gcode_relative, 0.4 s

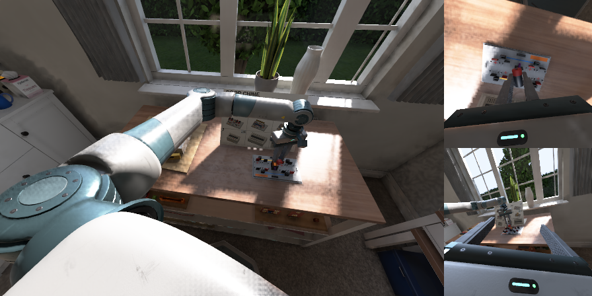R 280 -446 314, 77 63 -7, 56 -73 -38, 128. L 610 12 85, -1 0 -100, -66 75 1, 25. Base. Head 30 50. Camera 121 36 651, 56 32 -76, 49 -87 0

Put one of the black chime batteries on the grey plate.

T2 G91 G1 X22.7 Y-54.4 Z-8.3 A0.2 B0.2 C-13.8 S0.6
